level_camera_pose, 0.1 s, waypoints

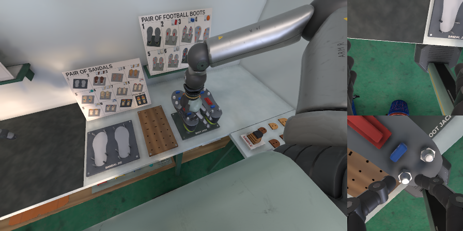R 72 506 369, -1 100 0, 92 1 -39, 23, tips 0 -21 145, 23 103 129, 0 20 146, -23 103 129. L -539 327 146, 0 100 0, 93 0 36, 126, tips 0 76 145, 23 -74 147, 0 -74 147, -23 -74 147. Base. Head -21 53. Camera 660, 0 80 60, 100 0 0
R518627342499600500592501461023t500500500i500500500m500500500r500500500 L365582286500600500593500536126t500500500i500500500m500500500r500500500 B500500500 E500500

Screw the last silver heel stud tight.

R518626342499600500599501487024 L365582287500600500593500536126
